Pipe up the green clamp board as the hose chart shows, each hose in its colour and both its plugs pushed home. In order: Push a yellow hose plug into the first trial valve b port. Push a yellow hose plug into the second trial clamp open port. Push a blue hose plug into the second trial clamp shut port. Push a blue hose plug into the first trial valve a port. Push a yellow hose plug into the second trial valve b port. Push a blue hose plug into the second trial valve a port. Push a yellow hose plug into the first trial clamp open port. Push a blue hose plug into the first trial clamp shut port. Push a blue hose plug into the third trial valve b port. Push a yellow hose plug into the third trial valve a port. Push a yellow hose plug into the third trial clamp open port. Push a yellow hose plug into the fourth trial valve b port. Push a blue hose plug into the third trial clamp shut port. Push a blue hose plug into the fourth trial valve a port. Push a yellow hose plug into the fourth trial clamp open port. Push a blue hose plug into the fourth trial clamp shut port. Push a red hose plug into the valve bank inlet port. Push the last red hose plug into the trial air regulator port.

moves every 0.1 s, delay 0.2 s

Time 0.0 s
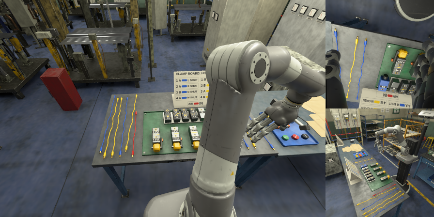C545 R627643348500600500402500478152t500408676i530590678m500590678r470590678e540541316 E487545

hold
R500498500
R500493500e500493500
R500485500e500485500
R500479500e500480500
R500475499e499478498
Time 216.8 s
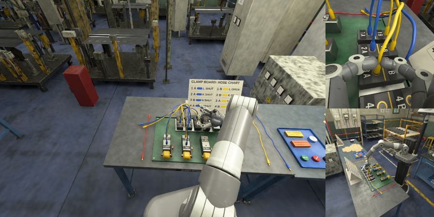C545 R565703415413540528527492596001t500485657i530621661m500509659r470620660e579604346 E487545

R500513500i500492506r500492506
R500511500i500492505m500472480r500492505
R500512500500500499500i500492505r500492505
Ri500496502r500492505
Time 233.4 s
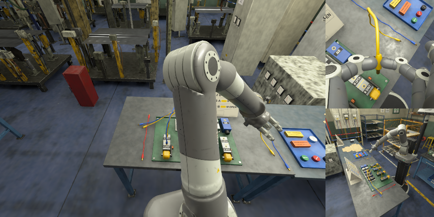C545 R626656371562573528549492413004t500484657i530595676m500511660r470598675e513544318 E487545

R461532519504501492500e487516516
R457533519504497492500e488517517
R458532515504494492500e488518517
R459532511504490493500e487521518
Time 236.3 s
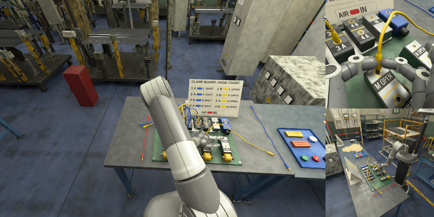C545 R576705386563547561573491432004t500483658i530595676m500511660r470595677e495581343 E487545

R499500499t500513493
R496499495
R494499492
R493500490
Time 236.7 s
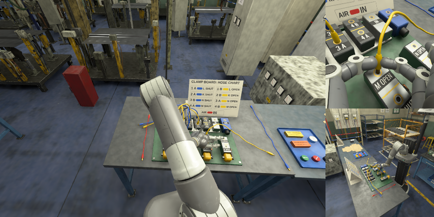C545 R575705385563547561573491432005t500483658i530595676m500511660r470595677e495581343 E487545

R492501489500500500500
R491503489
R494504492
R498505497
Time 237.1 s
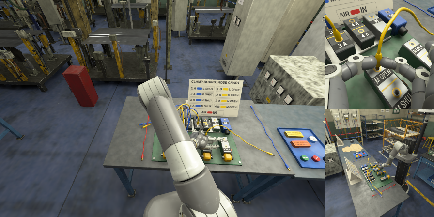C545 R573705382563546562573492432005t500482659i530595676m500511661r470595677e492581342 E487545

R501505501
R503506503
R504506503
R503506503
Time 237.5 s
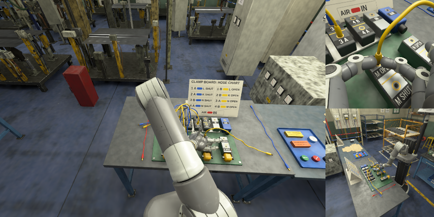C545 R572705382563546562573492432005t500483659i530595676m500511661r470595677e492582342 E487545

hold
Rt500514490m500481487
hold
hold
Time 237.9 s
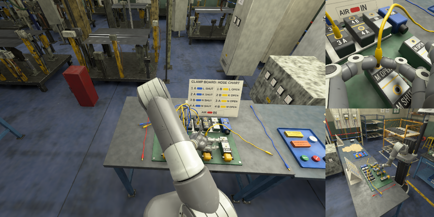C545 R573706383563547562573492432005t500482659i530595676m500511661r470595677e493583343 E487545

hold
hold
hold
hold
R500501499t500508495m500490494
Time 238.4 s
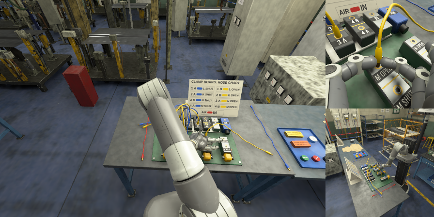C545 R573707383563547562573492432005t500482659i530595676m500511661r470595677e493583343 E487545

R500500500t500501500m500499500
R501498500t500498500m500501500
R502495500t500497500m500503500
R504491501t500495500m500505500
R504488501t500493500i500509496m500509500r500509496
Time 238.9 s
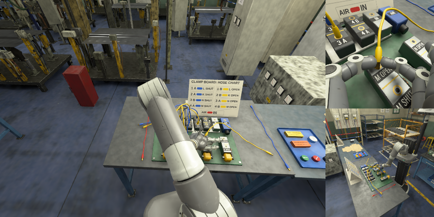C545 R574706383563547562573492432006t500482659i530595676m500511661r470595677e493582343 E487545

R503492501t500494499i500517491m500510499r500517491
Rt500497499i500517490m500507499r500521487
Rt500499499i500516489r500517488
Ri500514489r500513490
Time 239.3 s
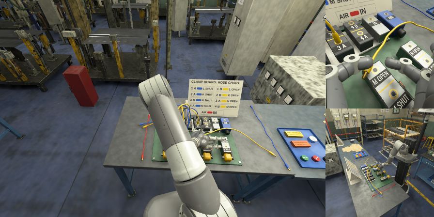C545 R575702383563547562573491432022t500475659i530606670m500521660r470607671e494578342 E487545

R500499500i500511492r500508493
Ri500507495r500505495
R500500500
hold
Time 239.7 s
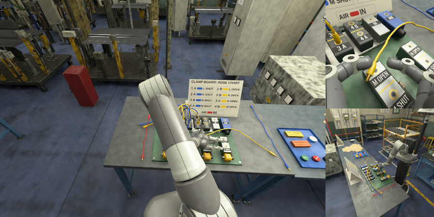C545 R575702383563547562573491432025t500475658i530624658m500523660r470622659e495578341 E487545

Ri500500499
hold
Ri500503497
Ri500503497
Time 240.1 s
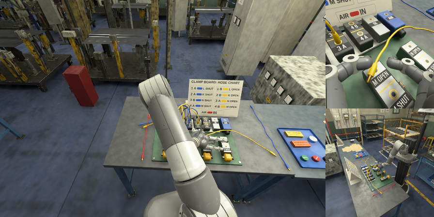C545 R575702383563547562573491432025t500475658i530621660m500523660r470624657e495578341 E487545

Ri500503497
Ri500503497
Ri500503497
Ri500503497
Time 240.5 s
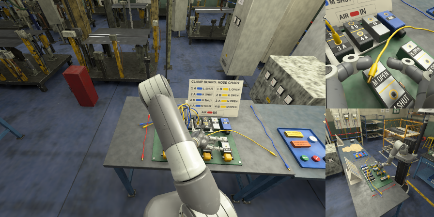C545 R575702383563547562573491432025t500475658i530619662m500523660r470624657e495578341 E487545

hold
Ri500503497
Ri500503497
hold
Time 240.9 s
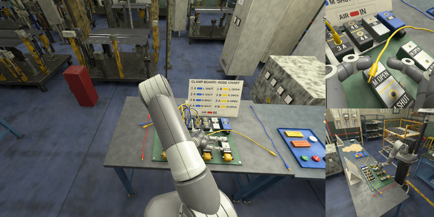C545 R575702383563547562573491432025t500475658i530617663m500523660r470624657e495578341 E487545

hold
hold
Ri500506495
hold
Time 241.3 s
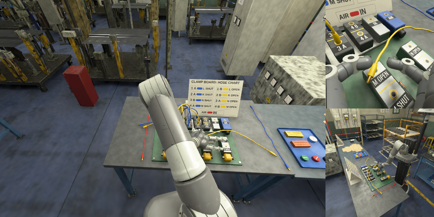C545 R575702383563547562573491432025t500475658i530615665m500523660r470624657e495578341 E487545

hold
Ri500505496
Ri500505496
Ri500505496
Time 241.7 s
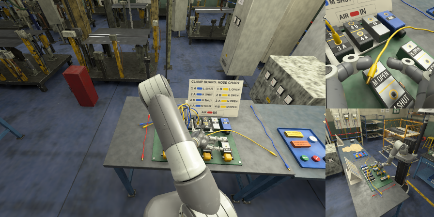C545 R575702383563547562573491432025t500475658i530619662m500523660r470624657e495578341 E487545

Ri500504496
Rt500499500m500501500
R500498500499501501500
R500495500496502504500m500501500
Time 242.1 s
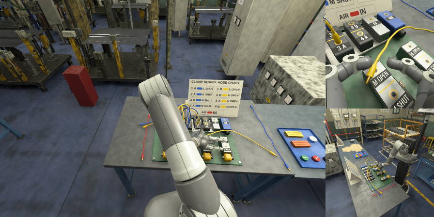C545 R575702383563547562573491432025t500475658i530623658m500523660r470624657e495578341 E487545

R500493501493503507500
R500493501492504509500
R499494501491505510500
R499496501489506511500
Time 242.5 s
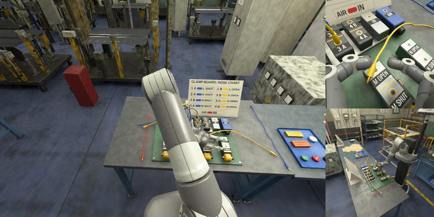C545 R575700384561557555570492429026t500474658i530624657m500524660r470624657e500567337 E487545

R499497501489506513500
R500497501489505513500
R500497501489505513500
R499498501489506514500
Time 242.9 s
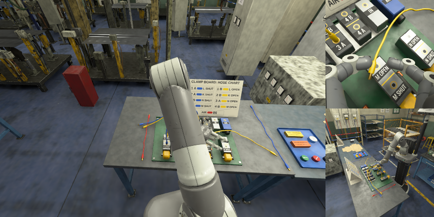C545 R574699383553575539565493425026t500474658i530624657m500524660r470624657e506557331 E487545

R498500501490506514500
R498500502490505514500
R499500501490505514500
R500501501491505514500
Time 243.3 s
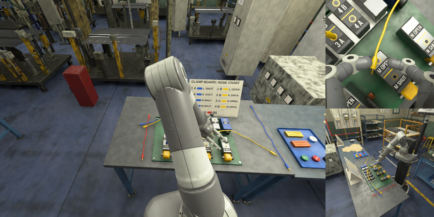C545 R574699384539589523560494420026t500474658i530624657m500524660r470624657e501558330 E487545

R500502500491505514500
R500502500491505514500
R500502501491505514500
R500503500492505513500
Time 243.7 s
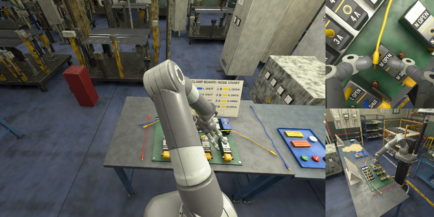C545 R572699384520598508555496417026t500474658i530624657m500524660r470624657e503562334 E487545

R500504500493504511500
R500505500495503510500
R500506500496503508500
R500508500497502506500
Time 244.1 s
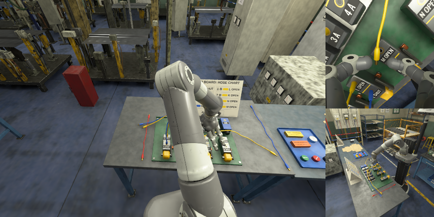C545 R572701384503600498550496414026t500474658i530624657m500524660r470624657e512566340 E487545

R500506500498501504500
R500503500
hold
hold
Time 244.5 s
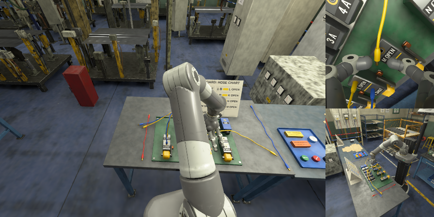C545 R572703384497600494549496413026t500474658i530624657m500524660r470624657e516568342 E487545

R500501500
R499508500
R499515500
R499516501
R500513501
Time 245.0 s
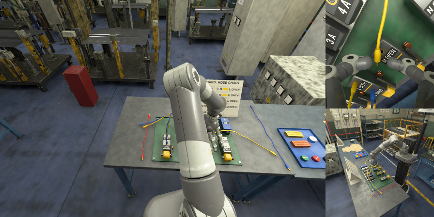C545 R571706384497600494549496413026t500474658i530624657m500524660r470624657e516570344 E487545

R500507500
hold
hold
Rt500505500m500496500
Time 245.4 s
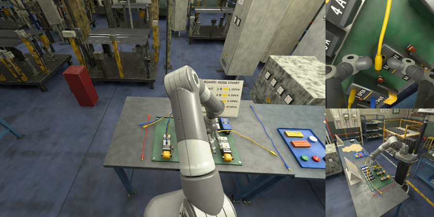C545 R571711384497600494549496413026t500474658i530624657m500524660r470624657e517573345 E487545

Rm500495500
Rt500505500m500495500
Rt500504500m500495500
Rm500495500
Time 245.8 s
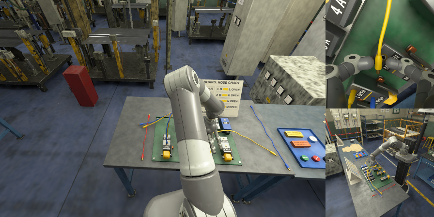C545 R571710384497600494549496413018t500478658i530624657m500520660r470624657e517572345 E487545

Rt500503500m500495500
Rt500504500m500495500
Rm500495500
Rt500503498i500499501m500494497r500499501
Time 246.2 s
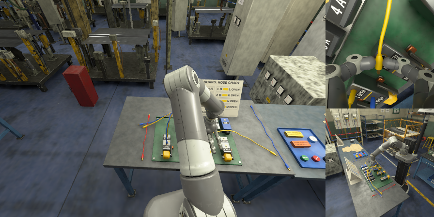C545 R571710384497600494549496413010t500481659i530624657m500515661r470624657e517572345 E487545

Rt500509493i500494505m500483489r500496503
Rt500516488i500493506m500474480r500494505
Rt500517488i500492506m500472479r500492506
Rt500518489i500492506m500471480r500492506
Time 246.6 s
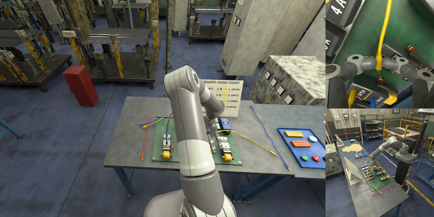C545 R571710384497600494549496413006t500483657i530620661m500512659r470621660e517572345 E487545

Ri500492506r500492506
Ri500492505r500492505
Rt500516491i500492505m500474483r500492505
Rt500514492i500492505m500477485r500492505
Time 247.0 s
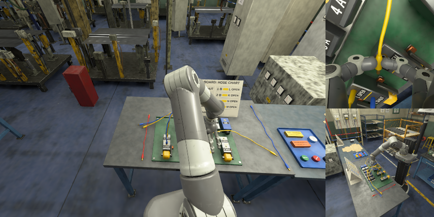C545 R571710384497600494549496413005t500483657i530611668m500512659r470611667e517572345 E487545

R500498500t500512493i500492504m500480488r500495503
R500490500501500499500t500510495i500496502m500483491r500496503
R500481500502499496500t500508496i500501500m500487493
R501477500504497492500t500505497i500506497m500490494r500501500
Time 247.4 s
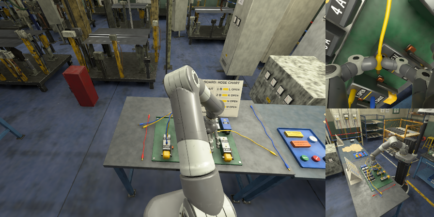C545 R571709384498600495549496413005t500483657i530601673m500512660r470606670e516571344 E487545

R501477500506496489500t500503498i500507496m500494496r500504498
R502482501508495487500t500502499i500508495m500496498r500507496
R503486501508495485500i500508495r500508495
R503489501509495485500t500503499i500507495m500495498r500507495
